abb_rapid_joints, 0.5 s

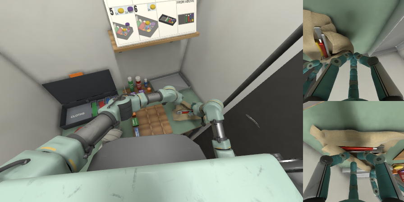R joints 1 19 6 113 54 -106 -26, 450 -340 864, 45 1 -89, 43 88 22, 22, tips 0 -19 147, 16 10 146, -16 10 146. L joints 58 -13 -91 52 60 -46 -50, 541 -260 881, 35 -51 -78, 76 64 -8, 0, tips 0 8 148, 6 -5 149, -3 -1 147. Torso joints 508. Base. Head -5 55. Camera 98 -9 1532, 57 -5 -82, -9 -100 0
T_ROB_R: MoveAbsJ [0.7,19.2,6.1,113.0,53.6,-105.6,-25.8], vmax, fine, tool0;
T_ROB_R: g_MoveTo 22.2;
T_ROB_R: Set_thumb [0.0,-19.3,146.7];
T_ROB_R: Set_index [16.3,9.7,146.1];
T_ROB_R: Set_middle [-16.4,9.7,146.5];
T_ROB_L: MoveAbsJ [57.8,-13.3,-90.5,52.1,59.7,-46.2,-50.2], vmax, fine, tool0;
T_ROB_L: g_MoveTo 0.0;
T_ROB_L: Set_thumb [0.0,8.2,148.4];
T_ROB_L: Set_index [5.8,-5.2,149.5];
T_ROB_L: Set_middle [-3.1,-1.2,146.8];
Set_torso [507.8];
Set_base [0.0,0.0,0.0];
Set_head [-5.0,54.9];

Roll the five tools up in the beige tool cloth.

T_ROB_R: MoveAbsJ [0.4,17.3,5.3,112.6,51.0,-104.5,-26.5], vmax, fine, tool0;
T_ROB_R: g_MoveTo 24.1;
T_ROB_R: Set_thumb [0.0,-19.3,146.8];
T_ROB_R: Set_index [16.9,10.0,146.4];
T_ROB_R: Set_middle [-17.2,10.3,146.8];
T_ROB_L: MoveAbsJ [57.7,-13.4,-90.6,51.9,58.2,-46.2,-49.0], vmax, fine, tool0;
T_ROB_L: g_MoveTo 35.2;
T_ROB_L: Set_thumb [0.0,-18.3,131.6];
T_ROB_L: Set_index [-26.9,15.7,121.6];
T_ROB_L: Set_middle [23.9,13.4,123.4];
Set_base [0.1,0.1,0.0];
